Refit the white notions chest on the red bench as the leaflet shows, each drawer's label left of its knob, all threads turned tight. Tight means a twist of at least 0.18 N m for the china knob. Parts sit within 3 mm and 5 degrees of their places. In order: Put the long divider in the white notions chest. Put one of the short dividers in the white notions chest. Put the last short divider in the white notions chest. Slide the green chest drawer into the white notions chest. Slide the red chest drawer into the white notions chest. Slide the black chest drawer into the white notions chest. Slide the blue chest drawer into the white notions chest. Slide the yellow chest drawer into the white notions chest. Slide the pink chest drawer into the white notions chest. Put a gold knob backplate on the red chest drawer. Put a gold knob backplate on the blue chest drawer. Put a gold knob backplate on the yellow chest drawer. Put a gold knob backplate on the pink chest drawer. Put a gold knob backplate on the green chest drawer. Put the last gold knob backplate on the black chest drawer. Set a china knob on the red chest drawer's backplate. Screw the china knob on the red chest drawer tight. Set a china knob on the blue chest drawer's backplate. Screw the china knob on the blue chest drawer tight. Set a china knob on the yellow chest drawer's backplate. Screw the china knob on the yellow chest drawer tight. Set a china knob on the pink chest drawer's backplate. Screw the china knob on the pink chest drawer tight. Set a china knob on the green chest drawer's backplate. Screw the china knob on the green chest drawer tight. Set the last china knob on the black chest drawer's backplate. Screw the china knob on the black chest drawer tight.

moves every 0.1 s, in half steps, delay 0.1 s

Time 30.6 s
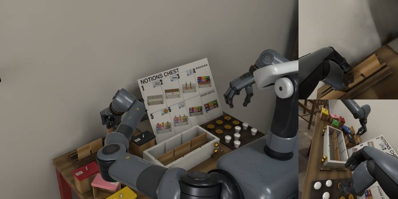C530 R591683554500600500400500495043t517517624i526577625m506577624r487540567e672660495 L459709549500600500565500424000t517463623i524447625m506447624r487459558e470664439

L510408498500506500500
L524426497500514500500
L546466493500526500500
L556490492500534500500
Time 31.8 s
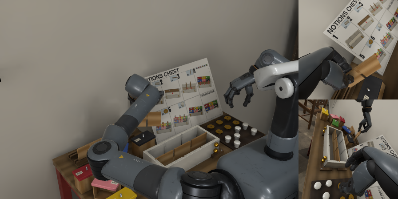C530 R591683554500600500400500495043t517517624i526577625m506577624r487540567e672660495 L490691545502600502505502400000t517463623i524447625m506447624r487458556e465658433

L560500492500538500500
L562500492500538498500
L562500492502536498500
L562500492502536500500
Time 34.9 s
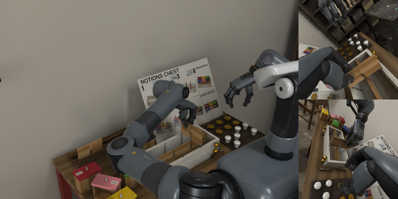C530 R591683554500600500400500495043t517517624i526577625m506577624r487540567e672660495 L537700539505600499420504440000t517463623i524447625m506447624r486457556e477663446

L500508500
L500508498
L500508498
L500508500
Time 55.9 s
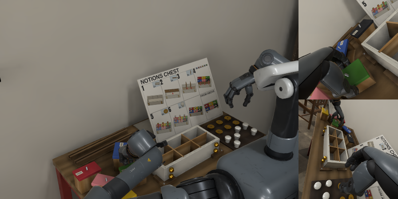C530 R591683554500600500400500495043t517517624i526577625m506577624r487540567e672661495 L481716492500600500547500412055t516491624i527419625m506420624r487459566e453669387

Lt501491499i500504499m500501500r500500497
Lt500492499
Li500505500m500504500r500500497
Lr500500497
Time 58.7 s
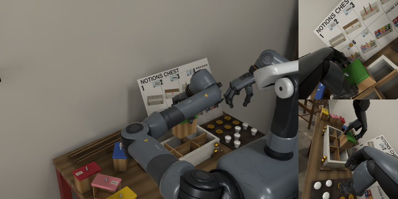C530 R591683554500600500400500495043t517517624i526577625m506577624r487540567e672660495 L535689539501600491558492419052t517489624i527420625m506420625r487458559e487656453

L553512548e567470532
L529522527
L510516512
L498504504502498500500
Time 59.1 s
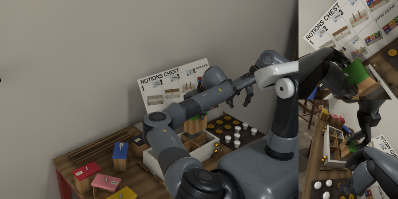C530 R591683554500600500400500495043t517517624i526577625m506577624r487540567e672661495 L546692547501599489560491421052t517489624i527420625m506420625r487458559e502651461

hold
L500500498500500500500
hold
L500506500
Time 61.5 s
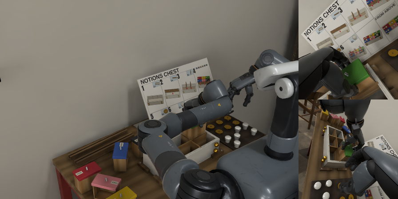C530 R591683554500600500400500495043t517517624i526577625m506577624r487540567e672660495 L546702547499600500560501420052t517488623i527420625m506420624r486457558e499657459

L500548498
L500540498
L500530498
L500516500t499493500i500504499
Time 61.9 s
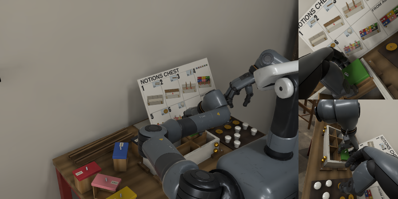C530 R591683554500600500400500495043t517517624i526577625m506577624r487540567e672660495 L546711547499600500560501420052t517488623i527420625m506420624r486457558e499661458

L500506500
hold
hold
Lt501495500i500503500
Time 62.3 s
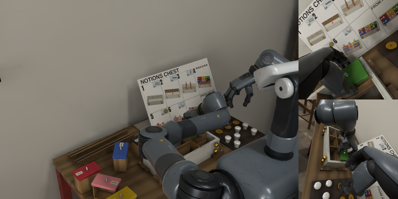C530 R591683554500600500400500495043t517517624i526577625m506577624r487540567e672660495 L546713547499600500560501420052t516489624i527420624m506420624r486457558e499662458

L500498498t500498500i500501500m500501500
L500496498t500501500i500499500m500499500
L498490500t500501500i500499500m500498500
L500474500t500502500i500498500m500498500
L496456498t500502500i500497500m500497500
L476446487t500505500i501494500m500494500r500501503
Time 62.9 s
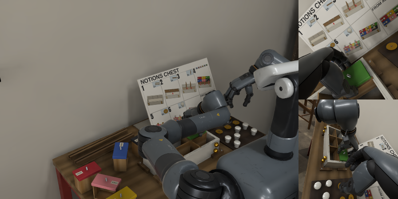C530 R591683554500600500400500495043t517517624i526577625m506577624r487540567e672660495 L546710547499600500560501420056t516490624i527419624m506418624r486457558e499661458

L453448473t501504500r500501505e449480480
L427468460r500502506e427488464
L411490451r500501505e417498451
L408500449i500499500r500501504e420506443
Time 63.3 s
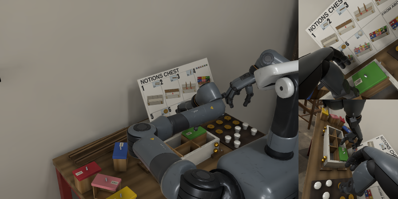C530 R591683554500600500400500495043t517517624i526577625m506577624r487540567e672660495 L536700541499600501560501420065t516494624i527413624m506412624r487459562e488657454

L409502451e426502440
L411500451
L413500451
L411500451498500498500
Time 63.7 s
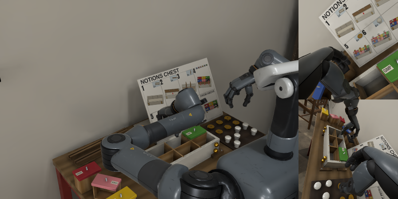C530 R591683554500600500400500495043t517517624i526577625m506577624r487540567e672661495 L516700531499600501560501420066t517495624i527412624m506412624r487460566e471658441

L410500449
L410500449e452488420
L409500451
L409500451
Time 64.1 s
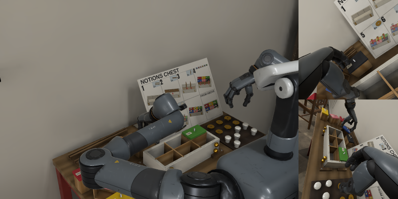C530 R591683554500600500400500495043t517517624i526577625m506577624r487540567e672661495 L496700520500600501560500420066t517495624i527412624m506412624r487460566e459658424

L409500451
L409500451
L411500451e484478421
L411500451e488470426
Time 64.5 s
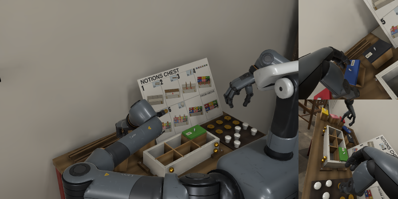C530 R591683554500600500400500495043t517517624i526577625m506577624r487540567e672661495 L476700510500600500560500420066t517495624i527412624m506412624r487460566e452655405

L409498451e496474426
L410500449e498482428
L409498451e502472432
L413504453e506474446
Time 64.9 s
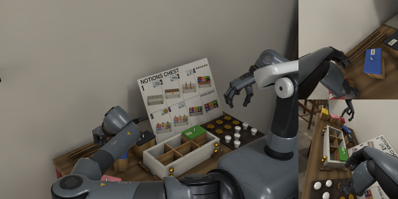C530 R591683554500600500400500495043t517517624i526577625m506577624r487540567e672660495 L455700499500600500560500420066t517495624i527412624m506412624r487460566e451650389

L421512458500502500500e507482456
L447526470e505496474
L476536485500500500500e500510488
L492526496
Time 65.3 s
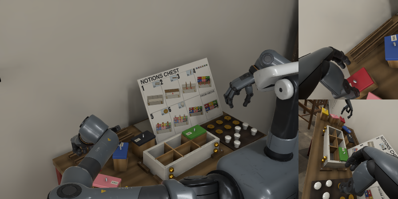C530 R591683554500600500400500495043t517517624i526577625m506577624r487540567e672661495 L439703490500600500559500419066t517495624i527412624m506412624r487460566e452646379

hold
hold
L502500500
L500504500
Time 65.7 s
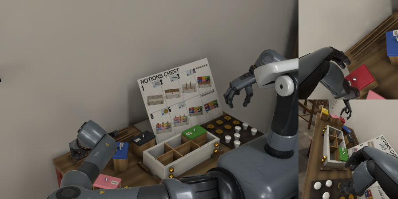C530 R591683554500600500400500495043t517517624i526577625m506577624r487540567e672660495 L438706490500600500559500420066t517495624i527412624m506412624r487460566e452647379

L500520500
L502538500
L502546498
L500540498500498500500
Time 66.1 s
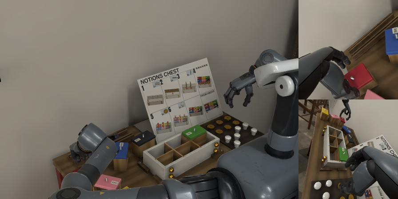C530 R591683554500600500400500495043t517517624i526577625m506577624r487540567e672660495 L438711490500600500559500420066t517495624i527412624m506412624r487460566e451649379

L500522498
hold
hold
hold
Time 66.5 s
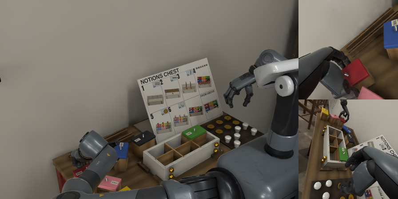C530 R591683554500600500400500495043t517517624i526577625m506577624r487540567e672660495 L438716490500600500560500420066t517495624i527412624m506412624r487460566e451652379

Lt500495500i499506500m500505500
hold
Li499506500m500505500
Lt500496500i499505500m500505500
Lt500496500i500505500m500505500
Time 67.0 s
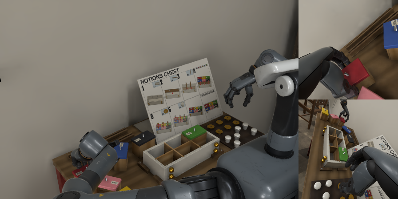C530 R591683554500600500400500495043t517517624i526577625m506577624r487540567e672660495 L438716489500600500560500420057t517491624i527418624m506417624r487460566e451652379

Lt500501500i500500501m500505500
Lt500499500i500501500m500501500
Lt501494500i500502500m500501500r500500499
Lt501492499i500503499r500500497
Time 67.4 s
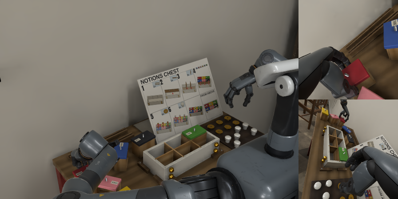C530 R591683554500600500400500495043t517517624i526577625m506577624r487540567e672660495 L438716489500600500560500420054t517490624i527420625m506420625r487460566e451652379

Lt500492500i500503500m500503500
Li500505499m500504499r500500497
Li500505500r500500497
Lr500500497
Lr500500497
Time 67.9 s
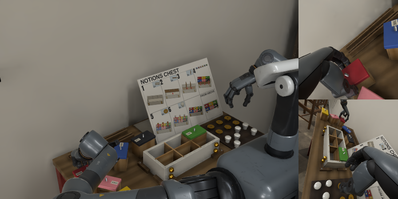C530 R591683554500600500400500495043t517517624i526577625m506577624r487540567e672660495 L439716490500600500560500420052t516489624i527421625m506420625r487460562e451652379

hold
L500488500
L500466500r500499499
L500442502
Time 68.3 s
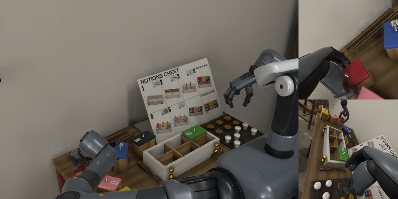C530 R591683554500600500400500495043t517517624i526577625m506577624r487540567e672660495 L438715489500600500560500420052t516489624i526421625m506420624r487460559e451651379

L500424500
L500418498t501492500r500499499
L500416500
L514422506
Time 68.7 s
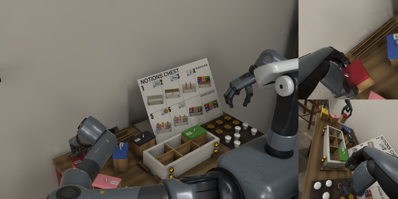C530 R591683554500600500400500495043t517517624i526577625m506577624r487540567e672660495 L438700490500600500560500420052t516489624i526421625m506420624r487459559e452646378

L537434517498500498500e499478520
L561458528e495494532
L581482537498500496500e493510544
L589498539e494516556
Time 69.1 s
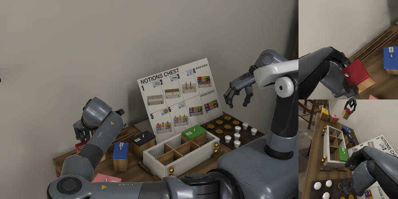C530 R591683554500600500400500495043t517517624i526577625m506577624r487540567e672660495 L446687493501600500560499420052t516489624i526421625m506420624r487458558e451642382

L591502541498500496500e496516562
L591498541498500496500
L591500539498500496500
L591500539500500496500
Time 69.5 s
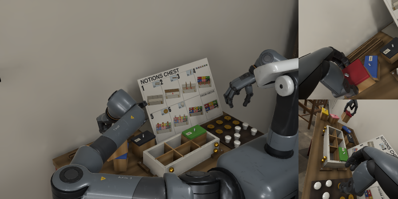C530 R591683554500600500400500495043t517517624i526577625m506577624r487540567e672659495 L466686501504600498560496420052t516489624i526421625m506420624r487458558e451645395

L591498541500500496500
L591500541498500496500
L591500539498500496500e522506579
L587502539498500496500e526498575
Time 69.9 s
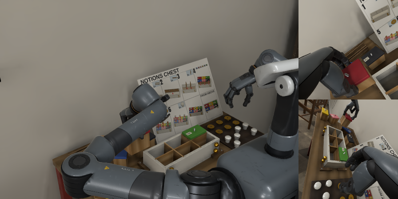C530 R591683554500600500400500495043t517517624i526577625m506577624r487540567e672660495 L487686510507600497560494420052t516489624i526421625m506420624r487458558e454649411

L585504537
L567514528500500498500
L540530515
L516530506
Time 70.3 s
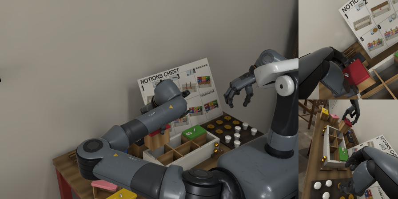C530 R591683554500600500400500495043t517517624i526577625m506577624r487540567e672660495 L505688517509600496560491420052t516489624i526421625m506420624r487458558e460650426

L502516500500500498500
hold
hold
hold
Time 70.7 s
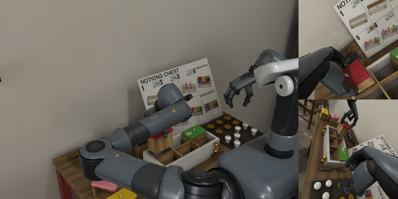C530 R591683554500600500400500495043t517517624i526577625m506577624r487540567e672660495 L506692518510599496560491421052t516489624i526421625m506420624r487458558e461652427

L500506502
L498514502500498498500
L498516502500498496500
L498514502
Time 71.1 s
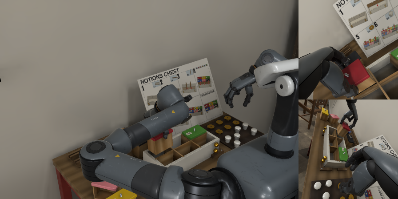C530 R591683554500600500400500495043t517517624i526577625m506577624r487540567e672660495 L506694518511599496561490421052t516489624i526421625m506420624r487458558e461653427

L500510500
L500508498
L498506498
L494504500
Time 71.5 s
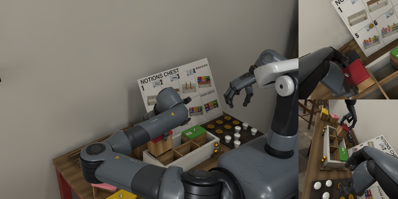C530 R591683554500600500400500495043t517517624i526577625m506577624r487540567e672660495 L506696519512599496561490421052t516489624i526421625m506420624r487458558e461655427

L494502500
L496502500502500502500
L502502498504500506500
L506504496504500510500
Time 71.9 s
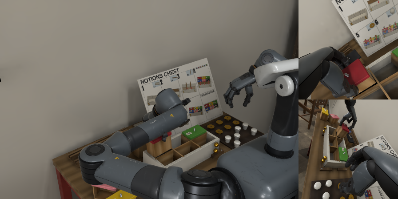C530 R591683554500600500400500495043t517517624i526577625m506577624r487540567e672660495 L505697519510599497561491421052t517489624i526421625m506420624r487458558e460655426

L510506496504500510500
L512506498504500510500
L508504498
L502500498502500502500
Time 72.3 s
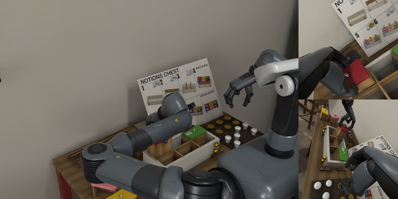C530 R591683554500600500400500495043t517517624i526577625m506577624r487540567e672660495 L507698518503600500561498421052t517489624i526421625m506420624r487458558e461655428

hold
hold
L500518500
L502538500e500510498
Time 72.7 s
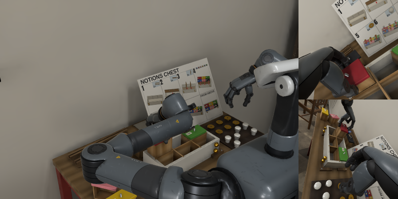C530 R591683554500600500400500495043t517517624i526577625m506577624r487540567e672660495 L507699518503600501561499421052t516489624i526421625m506420624r487458558e461655428

L500548500
L500548500
L500542498
L500530498
